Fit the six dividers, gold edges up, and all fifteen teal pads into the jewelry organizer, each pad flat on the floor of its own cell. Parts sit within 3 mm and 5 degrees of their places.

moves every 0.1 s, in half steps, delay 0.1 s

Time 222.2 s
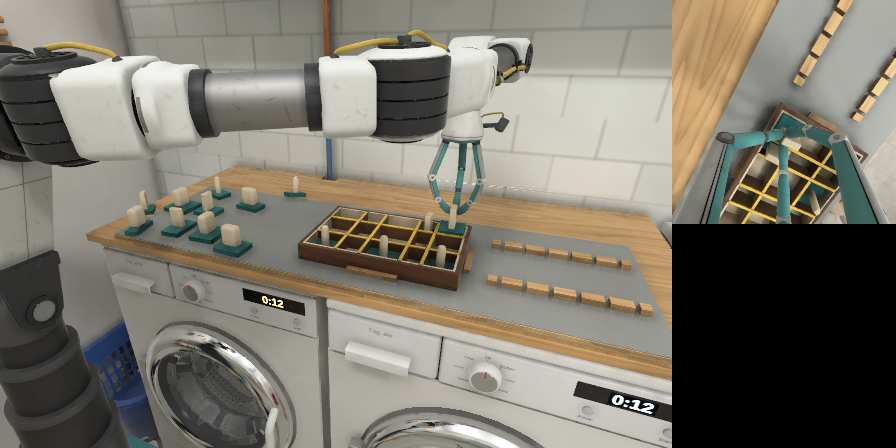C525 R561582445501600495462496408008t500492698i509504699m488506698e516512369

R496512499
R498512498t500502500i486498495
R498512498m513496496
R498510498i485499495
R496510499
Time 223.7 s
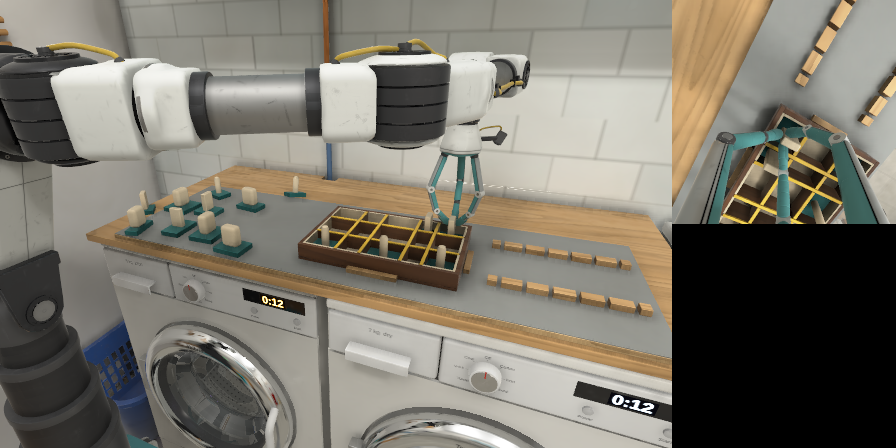C525 R561588445501600495462496408009t500491699i509504700m487506699e516514369

Rt500497499i501502499m498501499
Rt500497500i502502500m498502500
Rt500492501i507505500m494505501
Rt500492501m495504501
Rm498502501
Rm501500500
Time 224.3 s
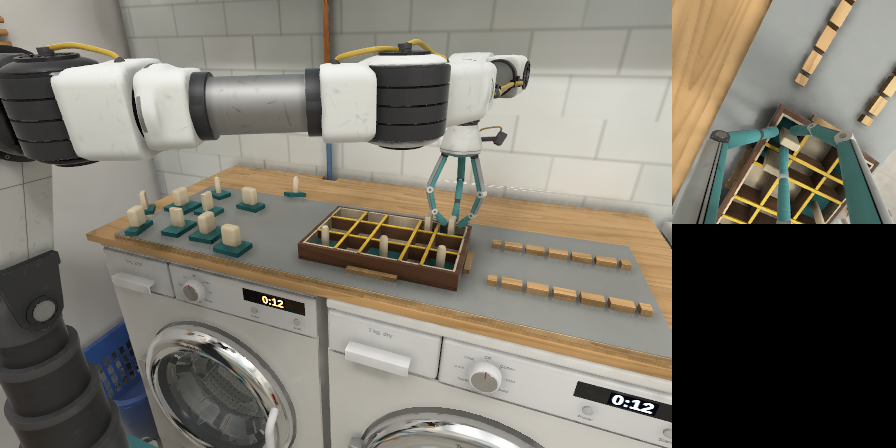C525 R561589445501600495462496408026t500482699i516509699m481511699e516514369

R496484499t500499500m502499500
R496460499
R474440502t500493500i505503500m496502500
R436432506t500492500i507504500m494504500
R392446509
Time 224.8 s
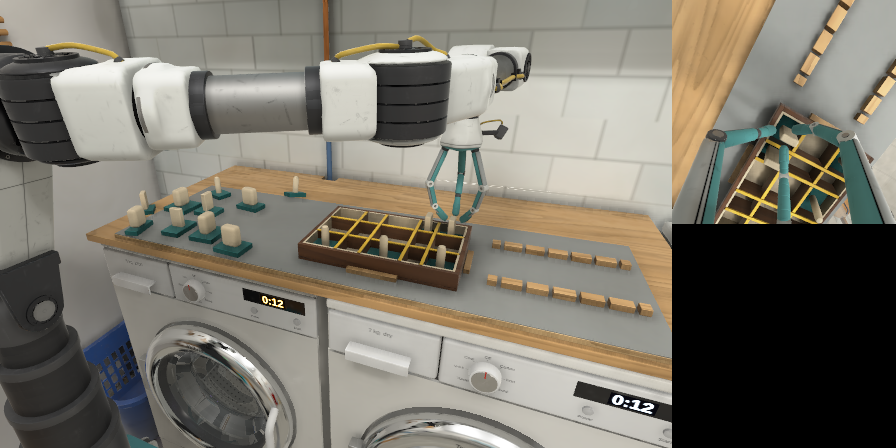C525 R561584445501600496462496408030t500478699i519510699m481511699e516513369

R360466511500498502500m497502500
R344484512500498502500i501501500
R336494513
R336496513e500498488
R334498513502498502500
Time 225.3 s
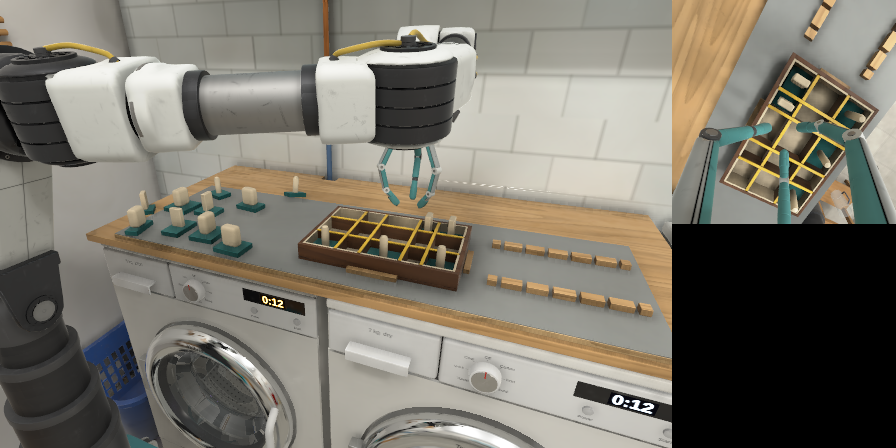C525 R534577447501600496463497407043t500472699i525514700m476514699e516512363

R336496513
R334498513
R336498513
R336498513501498504500
R336498513503498504500e498492555
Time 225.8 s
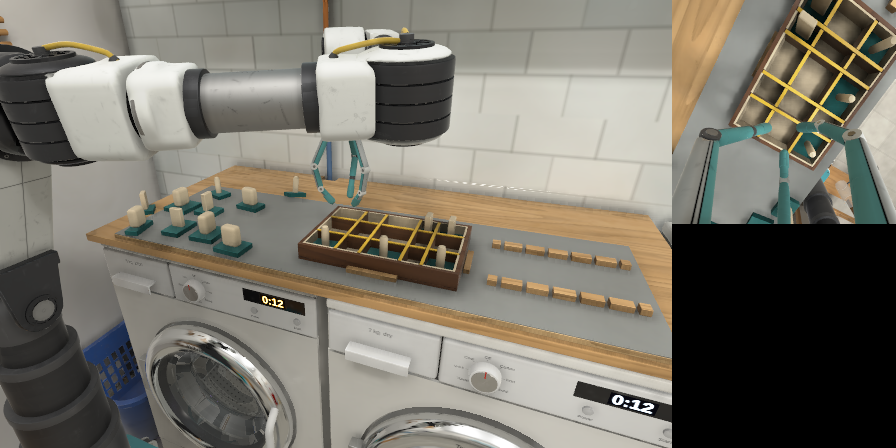C525 R500577451501600497463498407043t500472699i525514700m475514699e516512366

R336498513
R336498513502498502500
R336498511
R338498513
R336498513502498502500e475488611
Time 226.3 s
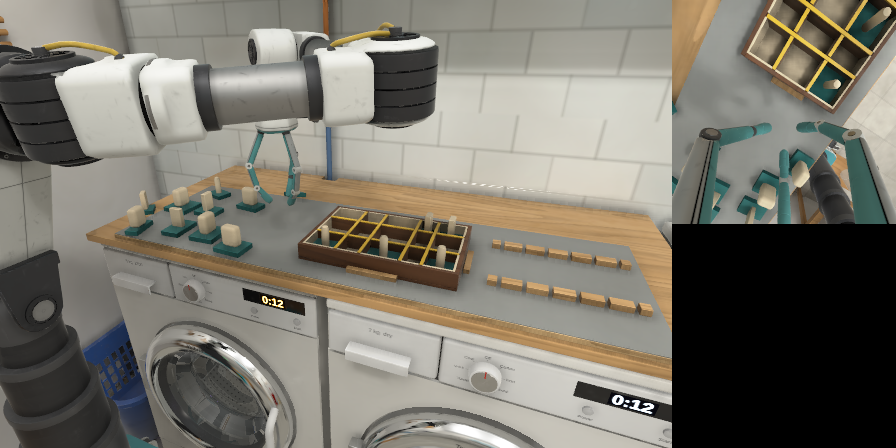C525 R466577454501600499465499406043t500472699i525514700m475514699e515510382

R336498513e464486621
R338498513e453482627
R360506509
R396520506
R438524502
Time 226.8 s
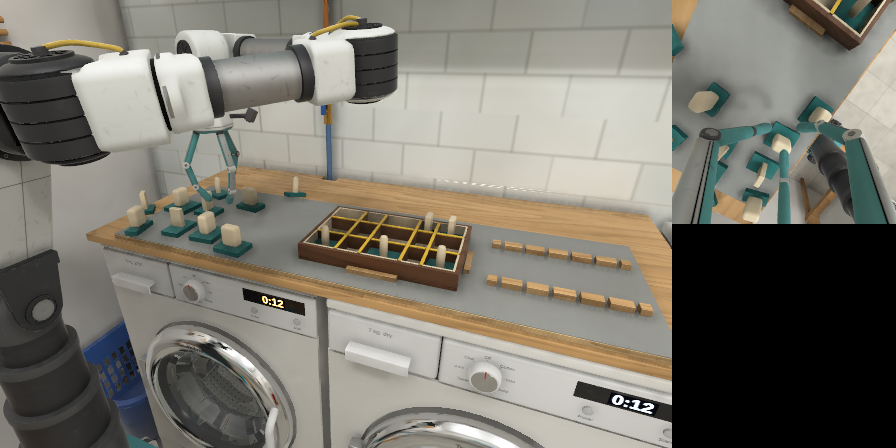C525 R433578457501600500466500406043t500472699i525514700m475514699e506507410

R470518501
hold
hold
hold
R498498498
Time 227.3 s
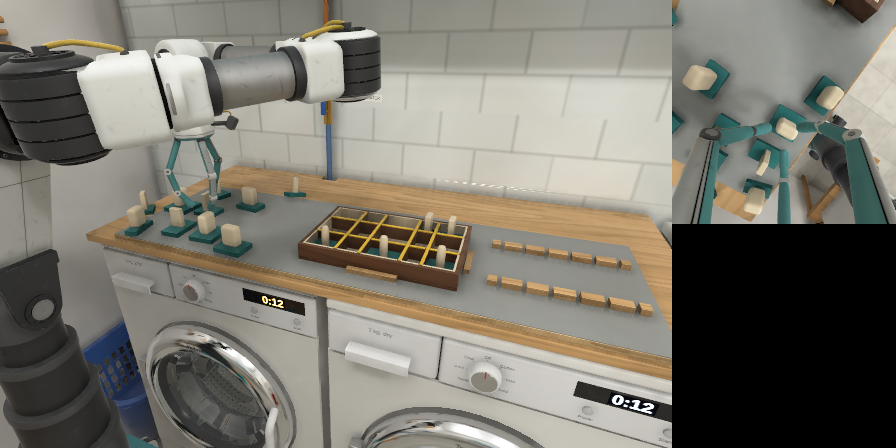C525 R425581458500600500465500406043t500472699i525514700m475514699e503508417

R498500498
R498510498
R500522500
R500534500502498500500
R498540500t500502500i497499500m502499500
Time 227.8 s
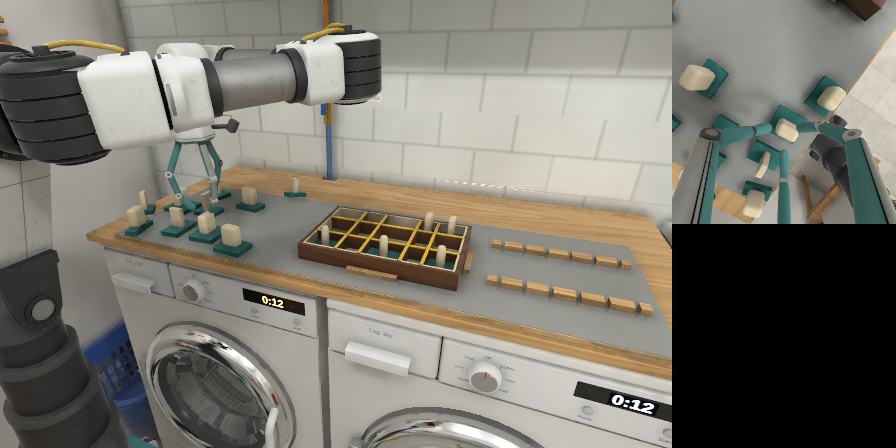C525 R425583458500600500466500406043t500472699i525514700m475514699e503509417

R496536499t500504500i496497500m504497500
R496524499500500500500t500504500i496497500
R498512498t500504500i496497500m504498500
Rt500504500i496498500m504498500
Rt500504500i495498500m504498500
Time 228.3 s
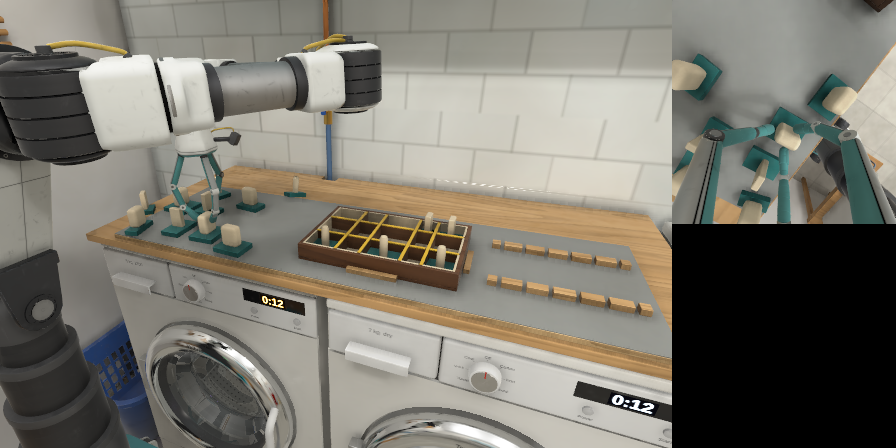C525 R425589458500600500466500406032t500477699i519511699m480511699e503513417

Rt500504500i496498500m504498500
Rt500504500i499500500m501500500
Rt500499500i499500500m501500500
Rt500504499i492496498m507496498
Rt500509497i486492495m513492495
R496488499t500512496i483491494m517491494
R496470499
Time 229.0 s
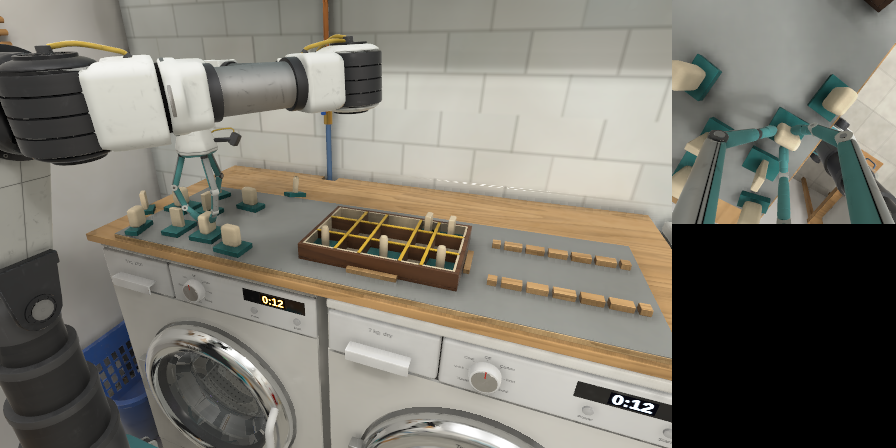C525 R425590458500600500466500406024t500482699i516509700m483509699e503513416

R496440501
R498410500
R518396497e510450472
R554402494e527458439
R594428492498502500500e546478402
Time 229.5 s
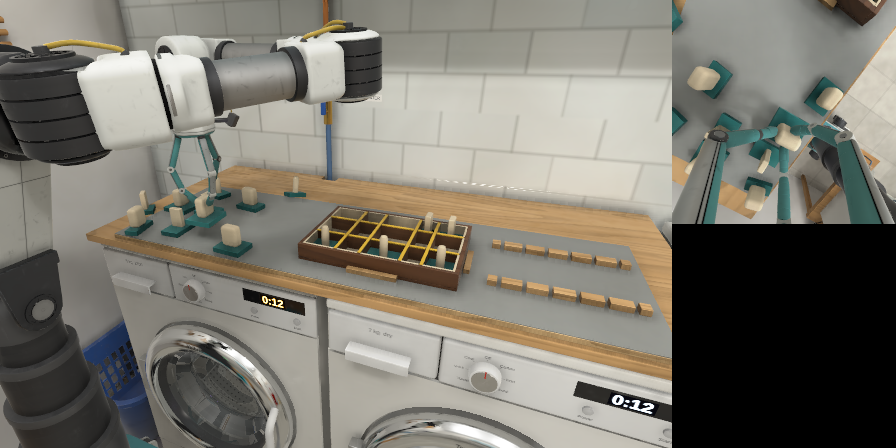C525 R426577458500600500466500406022t500483698i516509699m484509699e503507416

R628458488e552502379
R646482486498504500500e549516371
R652496487e541522372
R654498486498504500500e532520378
R652498489
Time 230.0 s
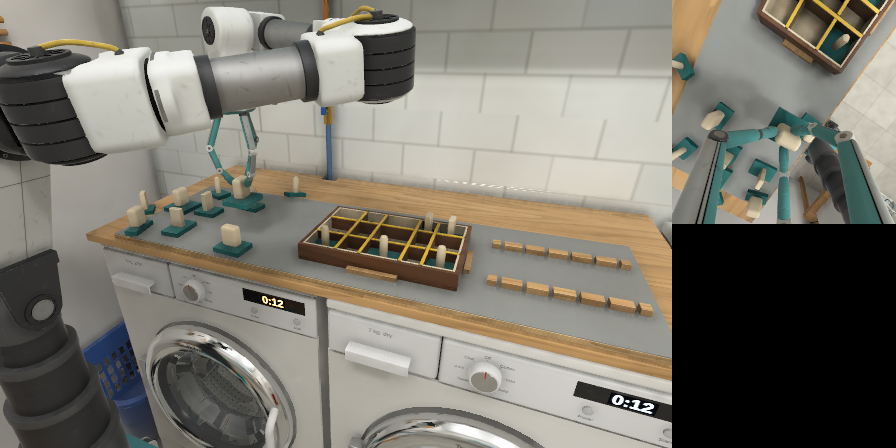C525 R451568456499600499465499406022t500483698i516509699m484509699e513506393

R652498487498502500500
R652498487498502498500
R650508487498504498500
R642524488
R616542490
